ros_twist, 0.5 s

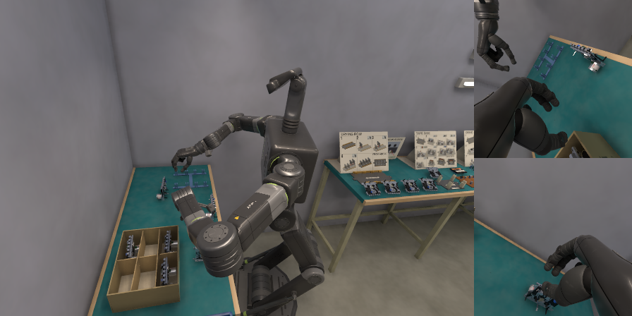R 474 -133 1018, 33 11 -94, 92 21 34, 15, tips 15 32 124, 24 62 126, 7 62 125, -10 40 66, -22 40 59. L 388 117 967, 26 -9 -96, 2 100 -9, 42, tips 15 -19 125, 24 -75 125, 6 -75 125, -10 -40 66, -21 -39 59. Base. Camera 179 865 1686, 1 -87 -50, -100 -5 8

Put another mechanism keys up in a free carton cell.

right_twist: {linear: {x: -0.074, y: -0.207, z: 0.000}, angular: {x: -0.06, y: -0.01, z: -0.03}}
right_gripper: {position: 0.015}
right_thumb: {thumb_x: 0.000, thumb_y: 0.000, thumb_z: 0.000}
right_index: {index_x: 0.000, index_y: 0.000, index_z: 0.000}
right_middle: {middle_x: 0.000, middle_y: 0.000, middle_z: 0.000}
right_ring: {ring_x: 0.000, ring_y: 0.000, ring_z: 0.000}
right_little: {little_x: 0.000, little_y: 0.000, little_z: 0.000}
left_twist: {linear: {x: -0.027, y: -0.113, z: -0.021}, angular: {x: 0.10, y: 0.21, z: -0.67}}
left_gripper: {position: 0.042}
left_thumb: {thumb_x: 0.000, thumb_y: 0.000, thumb_z: 0.000}
left_index: {index_x: 0.000, index_y: 0.000, index_z: 0.000}
left_middle: {middle_x: 0.000, middle_y: 0.000, middle_z: 0.000}
left_ring: {ring_x: 0.000, ring_y: 0.000, ring_z: 0.000}
left_little: {little_x: 0.000, little_y: 0.000, little_z: 0.000}
cmd_vel: {linear: {x: 0.000, y: 0.000}, angular: {z: 0.000}}
